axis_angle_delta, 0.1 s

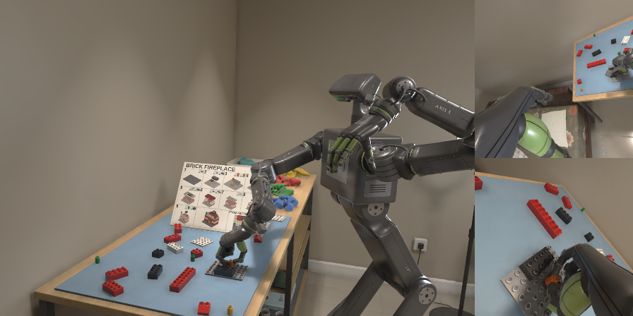R 521 97 829, 2 -4 -100, 99 -17 3, 4, tips 18 33 106, 20 58 108, 6 45 63, -10 43 56, -22 41 51. L 276 403 1228, 0 0 -100, -100 0 0, 96, tips 15 12 123, 21 -106 124, 4 -106 125, -13 -107 122, -28 -104 102. Base. Camera 781 1257 1410, -23 -96 -18, -97 22 3

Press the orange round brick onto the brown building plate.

right position: -0.1 0.0 -0.5; gripper: 0.0; thumb: 0.1 0.9 -0.4; index: 0.0 -1.0 -0.6; middle: 0.0 -0.1 0.0; ring: 0.0 0.0 0.0; little: 0.1 -0.1 0.0
left position: 0.0 0.0 0.0; rotation: 0.97 -0.19 0.14 0.1
base: 0.0 0.0 0.0
